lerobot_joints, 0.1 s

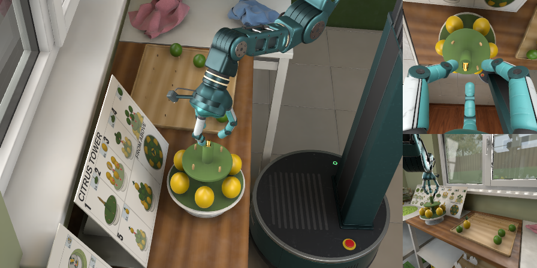R joints -41 31 78 12 -71 161, 466 367 251, 1 0 -100, -50 -87 0, 46, tips 0 -31 152, 27 16 152, -27 16 153. Torso joints 829. Base. Camera 504 1354 1320, -1 -68 -74, -100 -2 4
{"j1.pos": -41.3, "j2.pos": 31.0, "j3.pos": 78.2, "j4.pos": 12.2, "j5.pos": -71.0, "j6.pos": 161.0, "grip.pos": 31, "thumb_x.pos": 0.0, "thumb_y.pos": -31.1, "thumb_z.pos": 152.5, "index_x.pos": 27.0, "index_y.pos": 15.6, "index_z.pos": 152.4, "middle_x.pos": -26.9, "middle_y.pos": 15.5, "middle_z.pos": 152.8, "t1.pos": 828.6, "forward.pos": 0.0, "left.pos": 0.0, "turn_left.pos": 0.0}

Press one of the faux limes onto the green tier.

{"j1.pos": -37.3, "j2.pos": 26.4, "j3.pos": 88.2, "j4.pos": 13.7, "j5.pos": -78.7, "j6.pos": 156.3, "grip.pos": 32, "thumb_x.pos": 0.0, "thumb_y.pos": -32.2, "thumb_z.pos": 153.0, "index_x.pos": 27.4, "index_y.pos": 16.2, "index_z.pos": 152.9, "middle_x.pos": -27.8, "middle_y.pos": 15.4, "middle_z.pos": 152.7, "t1.pos": 828.6, "forward.pos": 0.1, "left.pos": 0.0, "turn_left.pos": 0.0}
